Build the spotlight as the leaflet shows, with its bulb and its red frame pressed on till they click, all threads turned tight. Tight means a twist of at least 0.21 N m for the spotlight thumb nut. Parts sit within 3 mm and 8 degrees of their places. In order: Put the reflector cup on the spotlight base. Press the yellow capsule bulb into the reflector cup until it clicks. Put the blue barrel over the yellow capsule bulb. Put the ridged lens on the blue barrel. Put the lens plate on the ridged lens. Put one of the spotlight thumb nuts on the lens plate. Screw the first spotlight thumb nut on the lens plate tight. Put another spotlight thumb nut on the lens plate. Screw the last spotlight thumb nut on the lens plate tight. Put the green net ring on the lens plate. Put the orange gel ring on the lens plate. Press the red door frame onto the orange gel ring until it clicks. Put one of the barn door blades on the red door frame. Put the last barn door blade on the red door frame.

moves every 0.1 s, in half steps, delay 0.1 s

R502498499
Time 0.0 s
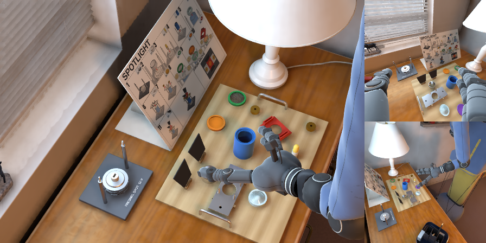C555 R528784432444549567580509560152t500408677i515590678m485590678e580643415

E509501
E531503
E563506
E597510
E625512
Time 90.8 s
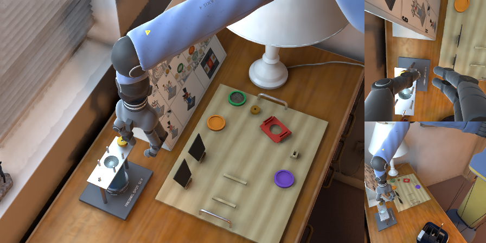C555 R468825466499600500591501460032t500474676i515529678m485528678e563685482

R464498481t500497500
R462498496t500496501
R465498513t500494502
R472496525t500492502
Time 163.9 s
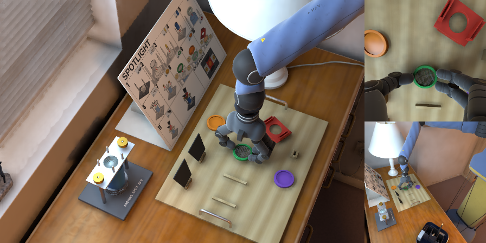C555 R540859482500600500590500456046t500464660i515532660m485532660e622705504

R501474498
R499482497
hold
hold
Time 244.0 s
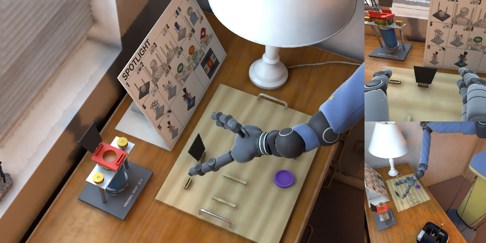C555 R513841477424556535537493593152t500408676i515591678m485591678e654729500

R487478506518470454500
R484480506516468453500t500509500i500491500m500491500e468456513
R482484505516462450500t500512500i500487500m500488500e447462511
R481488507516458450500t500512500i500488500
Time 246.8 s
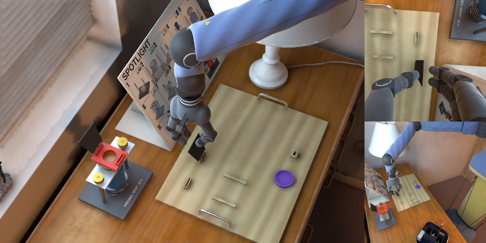C555 R503842482501600500410501543021t500475676i515518678m485519678e599710498

R515526491t500501500i500501500m500501500
R515524491t500499500i500501500m500501500
R513520492t500498502i500503501m500503501
R509510494t500500501
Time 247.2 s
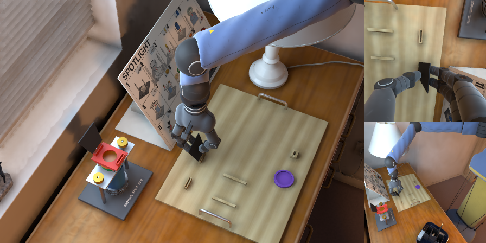C555 R506848481501600500410501543017t500478676i515518677m485518677e600713498

hold
hold
Rt500503500i500498500m500498500
Rt500505500i500495500m500495500
R501498498t500505500
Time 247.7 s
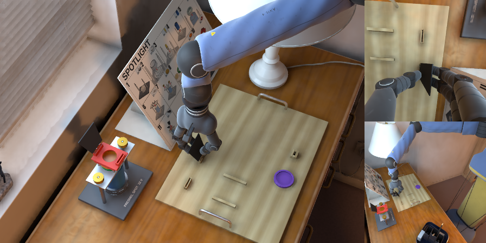C555 R506850480501600500410501543017t500479677i515519678m485519678e601714498

Rt500505500i500495500m500495500
Rt500505500i500495500m500495500
Rt500505500i500495500m500495500
Rt500505500i500495500m500495500
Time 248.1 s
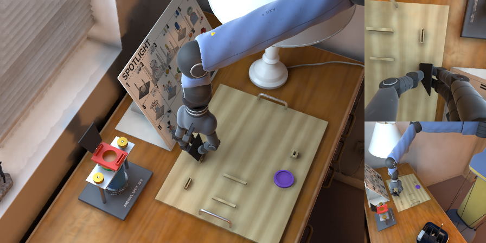C555 R506850480501600500410501543004t500486677i515512678m485512678e601714498

Rt500500499i500495500m500495500
Rt500504498i500497499m500498499
Rt500507496i500495497m500496497
Rt500511495i500494496m500495496
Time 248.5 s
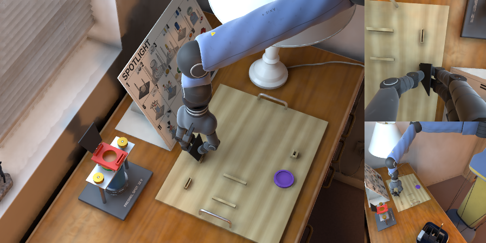C555 R507850480501600500410501543001t500486677i515510679m485510678e601714498

hold
R499494497m500494498
R499486497501500503500t500509497e499490502
R499474497e501486503
R501466498
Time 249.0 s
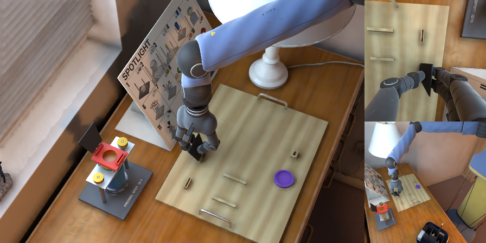C555 R507849480501600500410501543000t500488676i515510678m485510677e601713498

R501468498
R502478497
R499488497
hold
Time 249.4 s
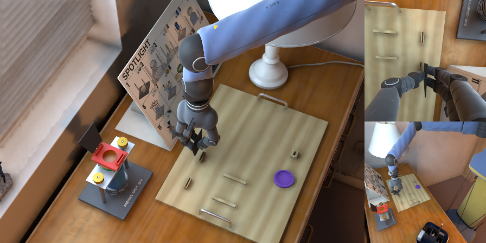C555 R507844480500600500410500543000t500489676i515509677m485509678e603710499

hold
R501484496
R499468494500496500500
R491448492501480503500
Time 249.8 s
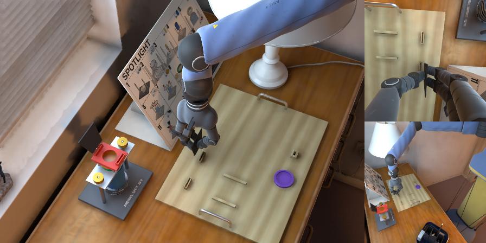C555 R506843480500600500410500543000t500489676i515509677m485509678e603710499

R483434486502462504500
R469430478503440507500e492464502
R458434473505422508500e484464499
R455444470506412509500e476468496
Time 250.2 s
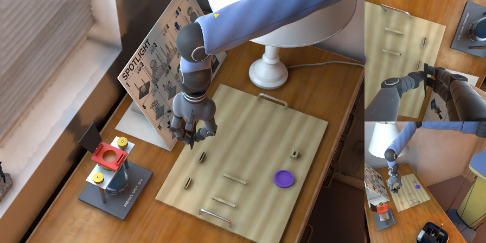C555 R502831478497600500402497518000t500489676i515509677m485509678e603704500

R454454468508410510500e479474496
R454460468509408508500e476478494
R454460468511408509500e476476494
R454462468512410510500e476472494
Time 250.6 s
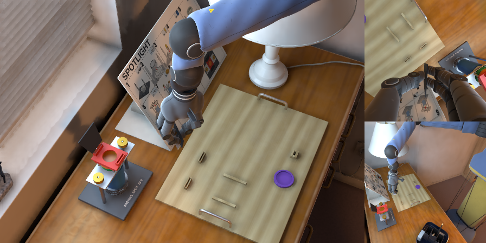C555 R492821472490599501411491455000t500489676i515509677m485509678e599697499

R454462468515410510500
R454460468518410509500
R454462468520410510500
R454462468520410510500e475472491
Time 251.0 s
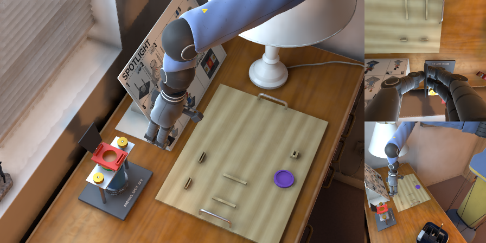C555 R482814466482598503459495409000t500489676i515509677m485509678e593691498

R454464468522410510500e473470490
R453460467525410509500e472472489
R456464469526410508500e476472489
R454464468528412509500e473472487
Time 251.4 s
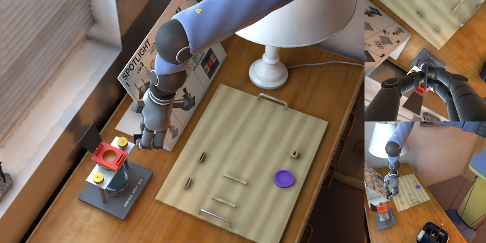C555 R472806460473596504523510403000t500489676i515509677m485509678e588685496

R456470469528414509500e471476486
R459480471526422508500e471482486
R468494476524436506500e474492488
R482510484514464504500i500495498m500493497e487502494
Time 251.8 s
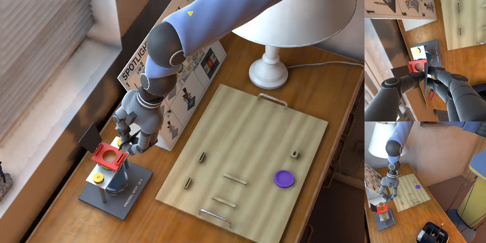C555 R462801454466594504573528438000t500489676i515509677m485509678e582678493

R495520492505488503500e494514498
R502516497502498501500
hold
hold
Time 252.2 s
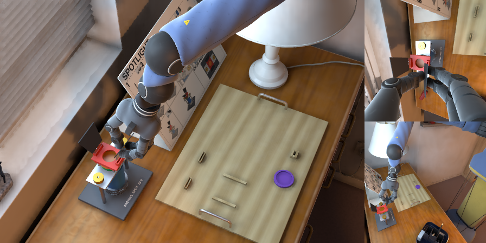C555 R460804452464593504581534452000t500489676i515509677m485509677e580679492

hold
hold
R500502500
R500506500
R500510500500498500500
